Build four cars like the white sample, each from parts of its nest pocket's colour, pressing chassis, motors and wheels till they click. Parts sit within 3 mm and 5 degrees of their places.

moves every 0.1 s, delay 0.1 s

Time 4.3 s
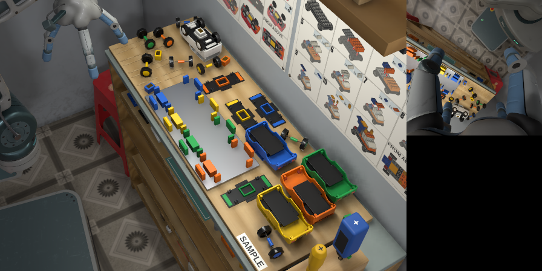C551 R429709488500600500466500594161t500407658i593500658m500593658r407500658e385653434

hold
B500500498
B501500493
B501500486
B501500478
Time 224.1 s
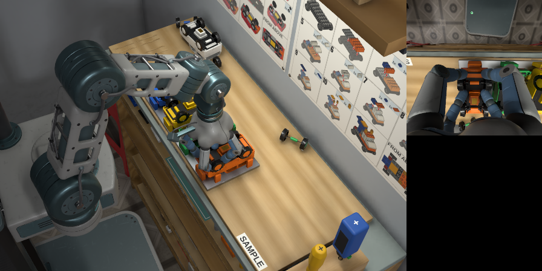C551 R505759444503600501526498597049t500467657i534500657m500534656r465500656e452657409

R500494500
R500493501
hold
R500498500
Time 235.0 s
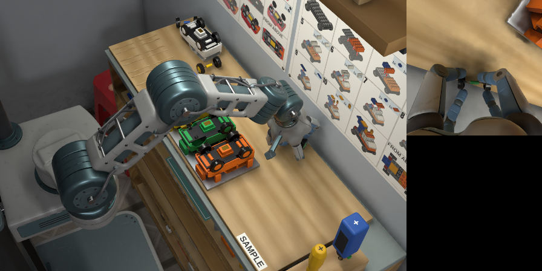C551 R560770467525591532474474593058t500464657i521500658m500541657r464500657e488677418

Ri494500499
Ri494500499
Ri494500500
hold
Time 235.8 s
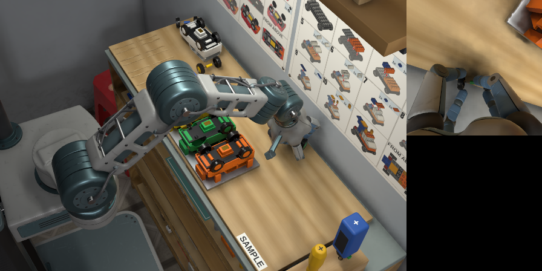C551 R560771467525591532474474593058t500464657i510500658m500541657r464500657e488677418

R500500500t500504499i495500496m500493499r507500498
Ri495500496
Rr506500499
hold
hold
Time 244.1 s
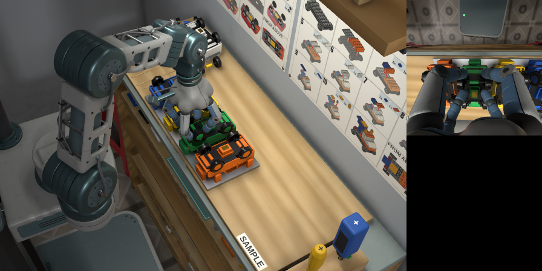C551 R493754464504600497528502596050t500467657i535500657m500535657r465500657e451656416

R500508500
R500508500
R500510500
R500513500
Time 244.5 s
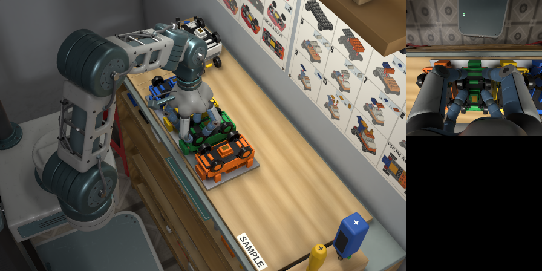C551 R493757464504600497528502596050t500467657i535500657m500535657r465500657e452656417

R500514500
R500517500500500500500
R500518500
R500516499
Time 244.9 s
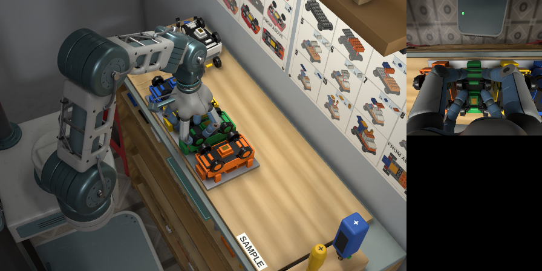C551 R493759465504600499528500596049t500467657i534500656m500535657r465500657e453656418

R500507499
R500497499
R500494500
R500493500
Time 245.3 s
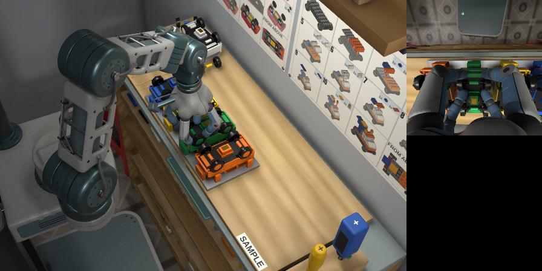C551 R493758465504600498528501596050t500467657i534500657m500535657r465500657e452657417

R500495500
hold
hold
hold
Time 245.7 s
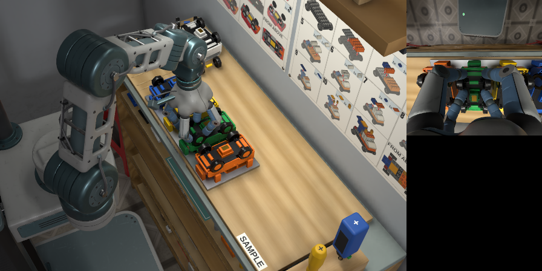C551 R493756464504600498528501596050t500467657i534500657m500535657r465500657e452656417

hold
R500501500
R500503500
R500503500
R500502500t500502500i496500499m500496499r505500499
R500501500t500501500i499500500m500498500r502500500
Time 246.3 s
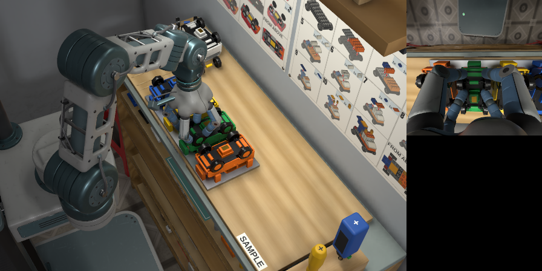C551 R493757464504600498528501596050t500467657i534500657m500535657r465500657e452656417

Rt500499500i501500500m500501500r499500500
Rt500497500i503500500m500503500r497500500
Rt500495500i505500500m500505500r495500500
hold
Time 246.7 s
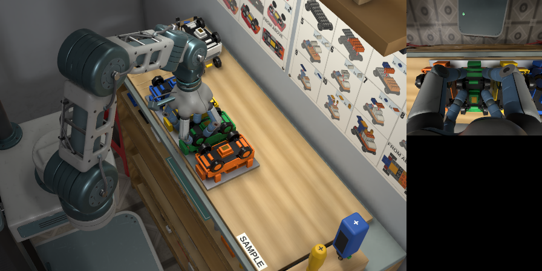C551 R493757464504600498528501596054t500464658i536500657m500537658r463500658e452656417

Ri502500500m500502500r498500500
Rt500499500i501500500
Rt500499500
R501500500501500501500
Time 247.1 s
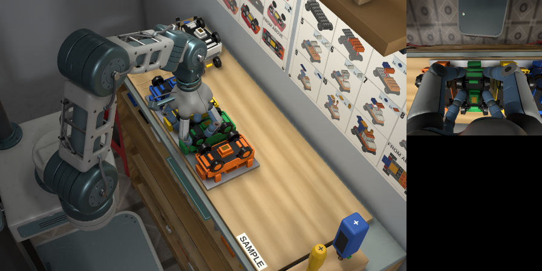C551 R493757464504600498528501596060t500461658i540500658m500540658r460500658e452656417

R501500500503499501500
R501500499503499501500
hold
R500500500501500501500
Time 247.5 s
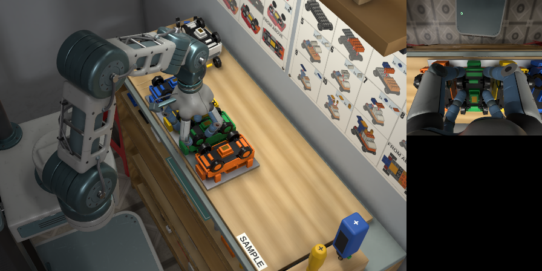C551 R494757464503600501527499596061t500460658i540500658m500540658r460500658e452656416

hold
hold
hold
hold
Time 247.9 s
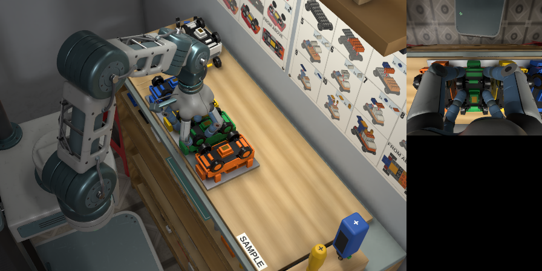C551 R494757464502600501527498596061t500460658i540500658m500540658r460500658e452656416

R501500500
R501500499t500506500i495500500m500494500r506500500
hold
Rt500506500i495500500m500494500r506500500
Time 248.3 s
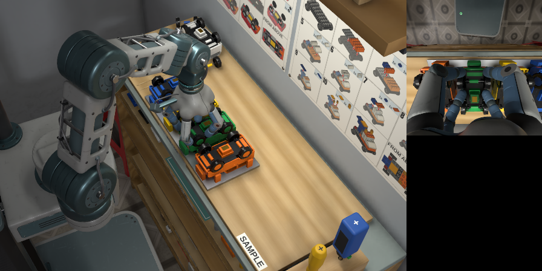C551 R494757464502600501527498596056t500463658i538500658m500538658r463500658e452656416

Rt500506500i495500500m500494500r506500500
Rt500501500i495500500m500499500r501500500
Rt500503499i497500499m500496499r504500499
Rt500505498i494500498m500492497r508500497
hold
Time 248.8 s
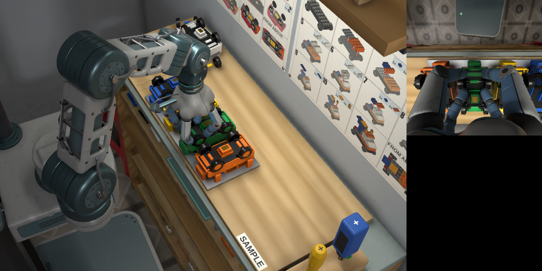C551 R494757464502600501527498596049t500466658i534500658m500534658r465500658e452656415

hold
Rm500494498
Ri494500498
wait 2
R500506500
R500512500
R500516500
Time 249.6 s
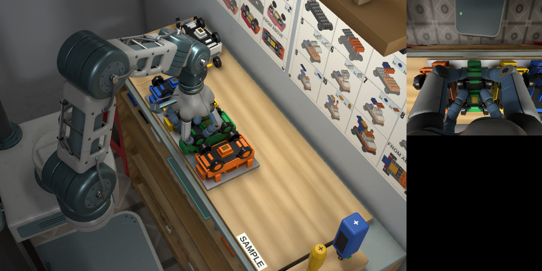C551 R494758464502600502527498596047t500467658i534500657m500532657r467500657e452656416

R500520500
R500520500
R500517500
R500508500
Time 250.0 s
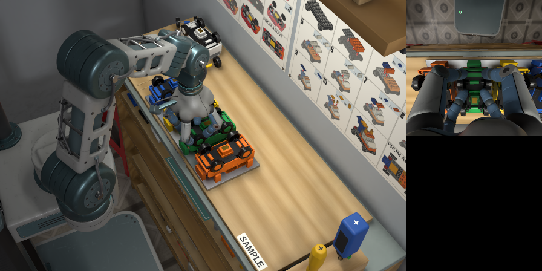C551 R494759464503600502527497596047t500467657i534500656m500532656r467500657e453656416

R500498499e496502499
R500495500
R500494500
hold
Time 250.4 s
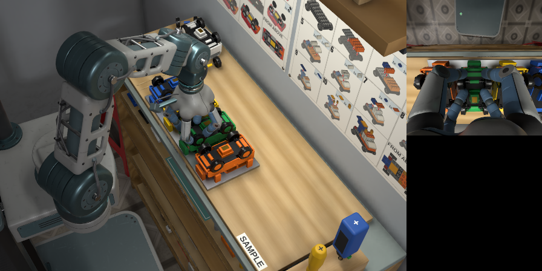C551 R494757464502600501527498596047t500467658i534500657m500533657r466500657e452657416

R501498500
hold
R500499500
hold
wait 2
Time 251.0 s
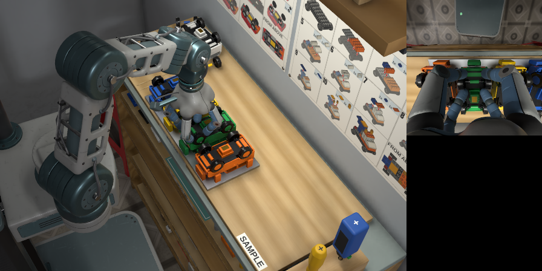C551 R494756464502600501527498596047t500467658i534500657m500533657r466500657e451656415

R500504500t500506498i492500497m500492497r509500497
R500507500t500504499i494500498m500494498r507500498
R500505500t500501499i498500499m500498499r502500499
Rt500499500i501500500m500502500r499500500
Rt500497500i503500500m500504500r496500500
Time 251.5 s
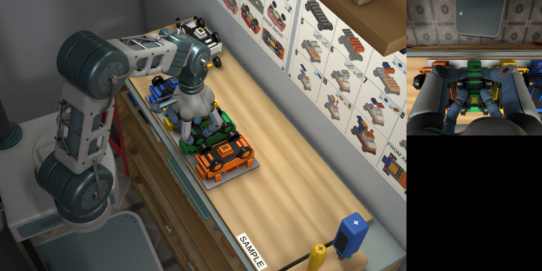C551 R494758464502600502527498596048t500466657i534500657m500533657r466500657e452657416

Rt500495500i505500500m500505500r495500500
Rt500496500
hold
Rt500499500i501500500
R500499500
R500496500m500501500
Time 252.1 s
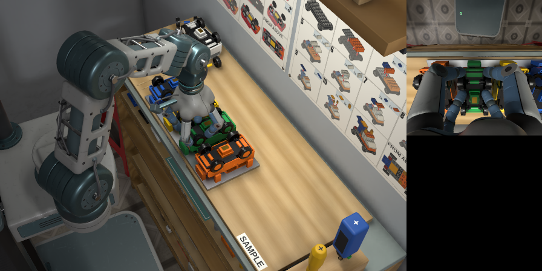C551 R494758464502600501527498596058t500461658i539500657m500538657r461500657e452657416

R500490500
R500482502500499500500m500501501
R500476507500498500500
R500480517499497500500
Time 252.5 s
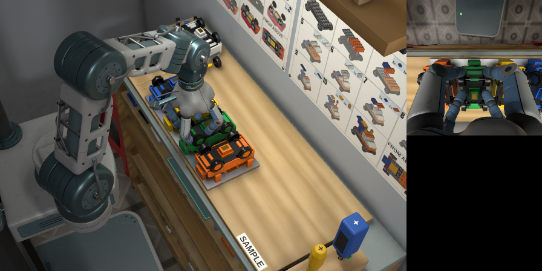C551 R494754464502600502527498596059t500461658i539500657m500539657r461500657e451656414

R500489529499495500500
R500497543499492500500
R499500553500490501500
R499500558500489501500
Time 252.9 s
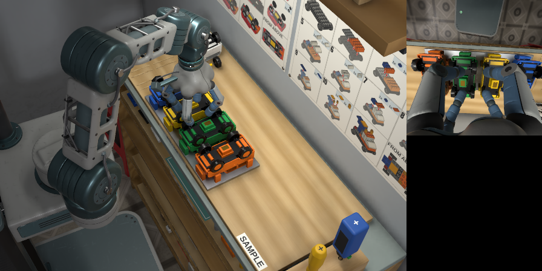C551 R494748476502600501519499598059t500461658i539500657m500539658r461500657e455656420

R499500560500488500500e519515544
R499500560500488500500
R499500560500489500500
R500500560500488500500
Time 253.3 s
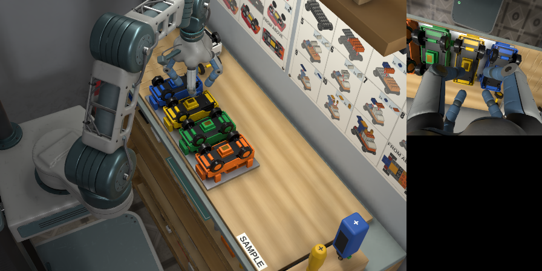C551 R493748501501600500502500600059t500461658i539500657m500539658r461500657e463662439

R499501560501488500500
R499501558501489500500
R499501554500490500500
R499501545500492500500e507518538
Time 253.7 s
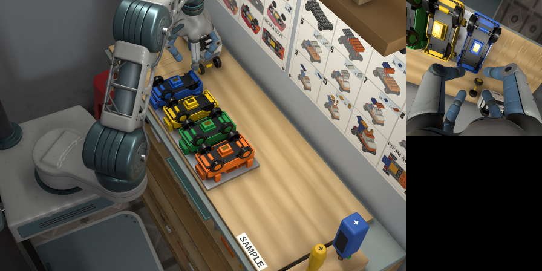C551 R493748526500600500485500599059t500461658i539500657m500539658r461500657e470669460

R499503533501494500500e505516529
R500510518501496500500
R501519508
R500524503
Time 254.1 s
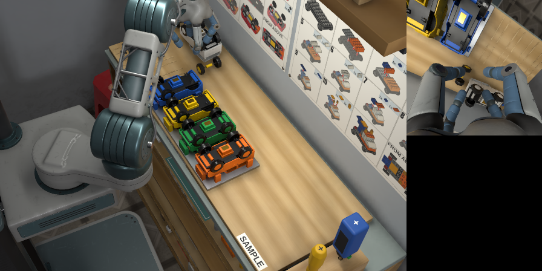C551 R493750541500600499476501597059t500461658i539500657m500539658r461500657e472676473

R500524500
R500518499
R500510499
hold
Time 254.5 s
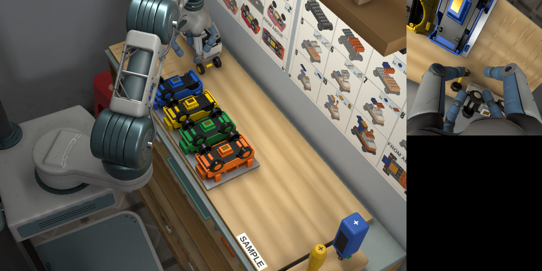C551 R493759542500600500475500597059t500461658i539500657m500539658r461500657e473678475

hold
hold
R500504500
R500510500
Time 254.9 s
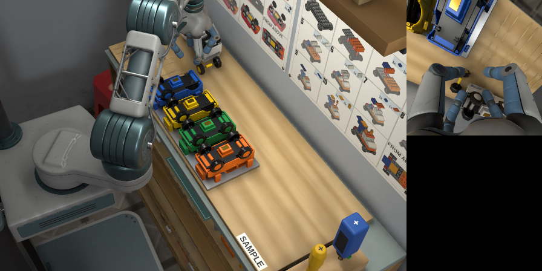C551 R493760542500600500476500597059t500461658i539500657m500539658r461500657e473678475

R500516500
R500520500
R500520500
R500517500
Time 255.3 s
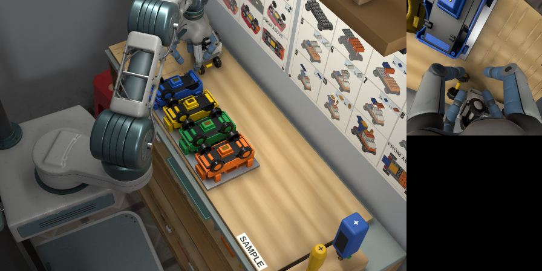C551 R493767542500600500476500597059t500461658i539500657m500539658r461500657e473681476

R500511500
R500506499
R501502499
R502500497
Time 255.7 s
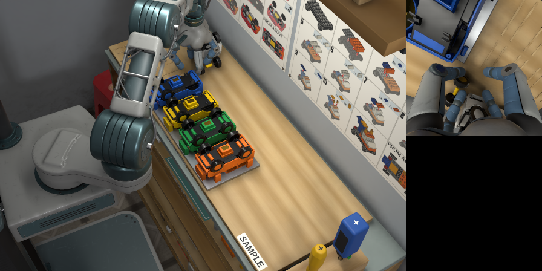C551 R493772542500600500476500597059t500461658i539500657m500539658r461500657e473682477

R504500493
R506500490
R506500491
R503499494
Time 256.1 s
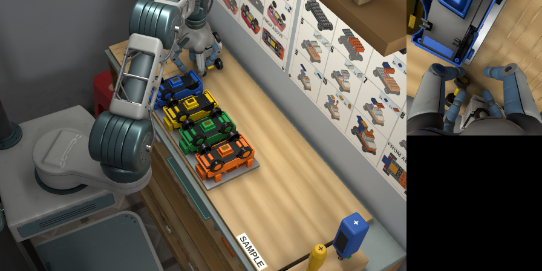C551 R495772539500600500476500597059t500461658i539500657m500539658r461500657e474682475

hold
R500497501500500499500e499502499
R500493501e498500499
R500489500e499497498
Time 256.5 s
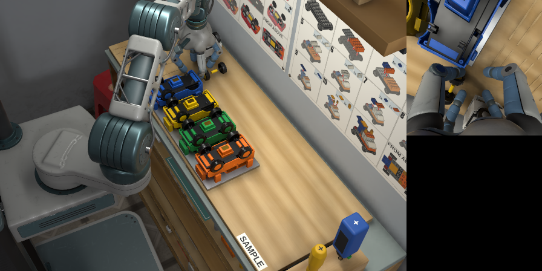C551 R495771538500600500475500597059t500461658i539500657m500539658r461500657e474681474

R500486500e499495497
R500487500
R499490500
R500495500
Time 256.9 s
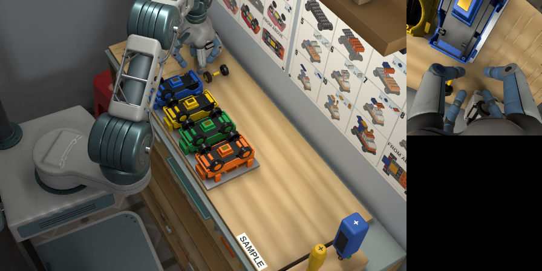C551 R495766538501600500476500597059t500461658i539500657m500539658r461500657e473680472

R500498500
hold
hold
hold
R501496500500498500500t500498500i502500500m500502500r498500500
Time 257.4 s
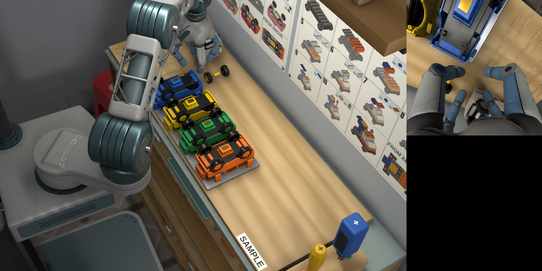C551 R495765538501600500476500597059t500461658i539500657m500539658r461500657e473679472

R502491499500496500500
R505483498500490500500
R509480496500483500500
R513484494500474500500
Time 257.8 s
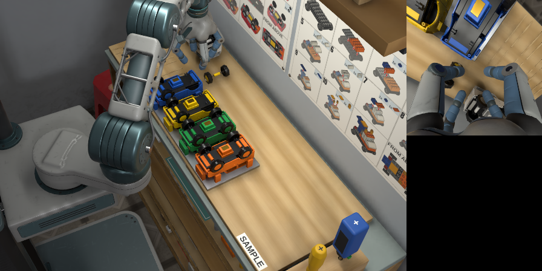C551 R497760537501600500465500594063t500459658i541500657m500541658r459500657e473678471

R516492492500467500500
R518497491500464500500
R518499491499463500500e507503496
R517500492499464500500e507505497
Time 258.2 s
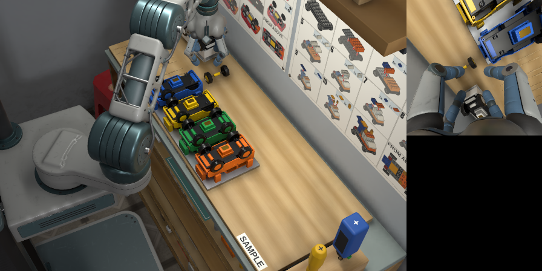C551 R503756534500600501426500567063t500459658i541500657m500541658r459500657e476676469

R516500493500467500500e507503497
R512500494500475500500e505501497
R508501496500483500500e503503497
R504502498500491500500e502503499
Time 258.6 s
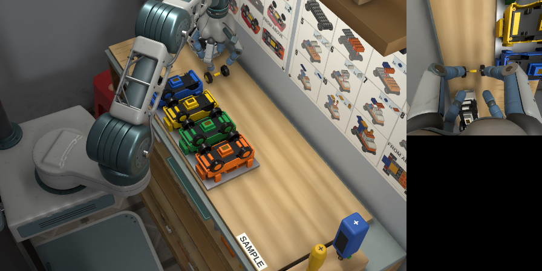C551 R509756531500600500405500530063t500459658i541500657m500541658r459500657e479677467

R502504499500496500500e501501500
R501509500
R500515500
R500514500
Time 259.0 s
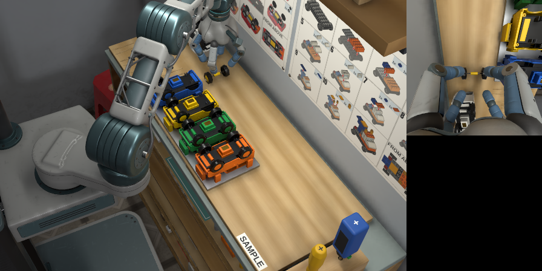C551 R510759531500600500403500524063t500459658i541500657m500541658r459500657e479678468

R500509500
hold
R500501500
hold
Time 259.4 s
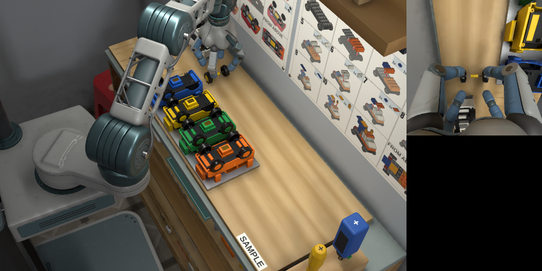C551 R510763531500600500403500524063t500459658i541500657m500541658r459500657e480680468

hold
R499504500
R499509500
R500514500500499500500
R500516500
R500513500
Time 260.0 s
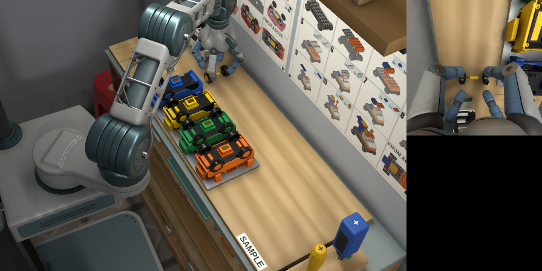C551 R510766531500600500403500524063t500459658i541500657m500541658r459500657e480681469

R499507500
R500503500
hold
R500500500
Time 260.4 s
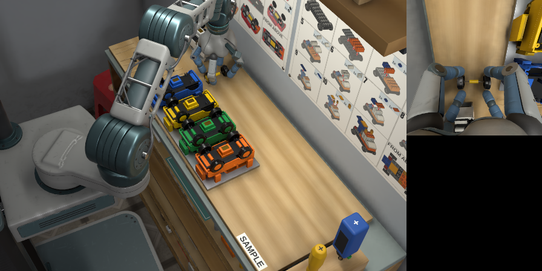C551 R510770531500600500403500523063t500459658i541500657m500541658r459500657e480682469

Rt500505500i495500500m500494500r505500500
hold
Rt500505500m500494500r505500500
Rt500505500i495500500m500494500r505500500
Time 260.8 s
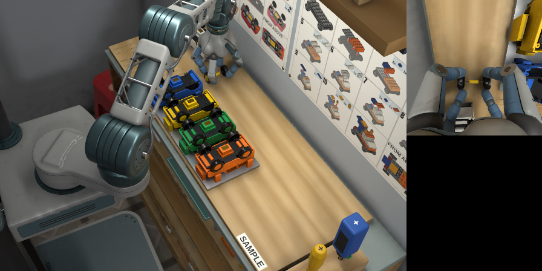C551 R510770531500600500403500523054t500463658i537500657m500536658r463500657e480682469

Rt500505500m500494500r505500500
Rt500501500i499500500m500498499r501500500
Rt500503498i495500498m500493497r505500498
R500501500t500504498i494500498m500492497r507500498
hold
Rm500494498r506500498
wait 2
R500497499
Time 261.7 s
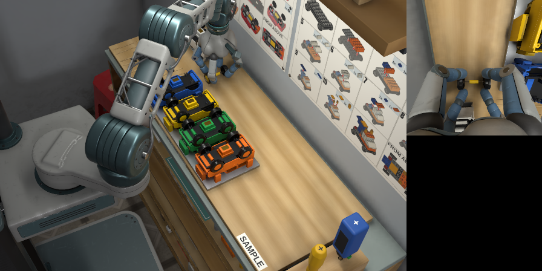C551 R510770531500600500403500523048t500466657i535500657m500533657r466500657e480682469

R500491499500501500500
R499479496500505500500
R498468492500511500500
R496460484500520500500
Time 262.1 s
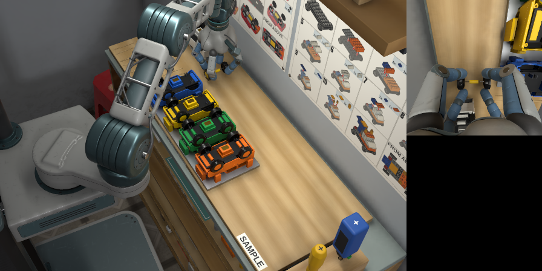C551 R510764530500600500404500528048t500466657i535500657m500533657r466500657e480680468

R494458478499528500500e490481476
R493464472499534501500e491484473
R493475470499538501500
R493487468499540501500
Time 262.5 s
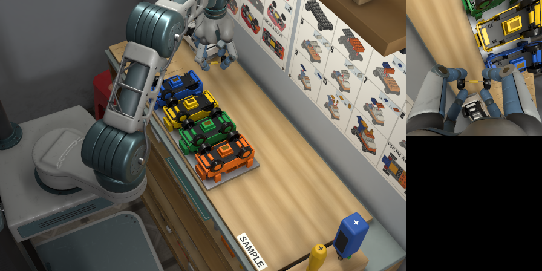C551 R507748520500600500425500566048t500466657i535500657m500533657r466500657e476672458

R492495468499540501500
R492499468499539501500
R492500469499539501500
R493500470499538501500
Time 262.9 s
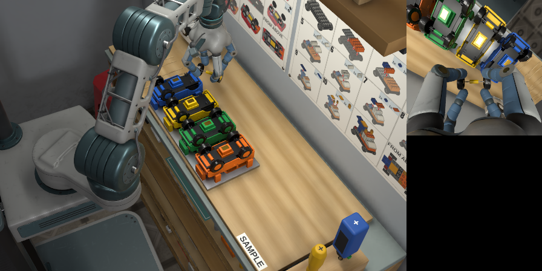C551 R504746506499600499474500596048t500466657i535500657m500533657r466500657e471666446

R493500473499535500500
R495500478499528500500
R496500484499521501500
R498501491499512501500e497501494
